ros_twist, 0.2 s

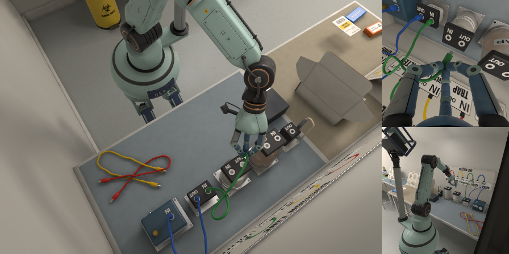R 555 27 265, 41 -32 -85, 29 93 -21, 5, tips 0 -13 145, 9 5 144, -7 5 147. Base. Camera 670 -241 991, -35 22 -91, 56 83 -2

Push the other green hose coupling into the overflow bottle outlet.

twist: {linear: {x: 0.021, y: 0.017, z: -0.131}, angular: {x: -0.26, y: 0.08, z: 0.16}}
gripper: {position: 0.000}
thumb: {thumb_x: 0.000, thumb_y: 0.000, thumb_z: 0.000}
index: {index_x: 0.000, index_y: 0.000, index_z: 0.000}
middle: {middle_x: 0.000, middle_y: 0.000, middle_z: 0.000}
cmd_vel: {linear: {x: 0.000, y: 0.000}, angular: {z: 0.00}}
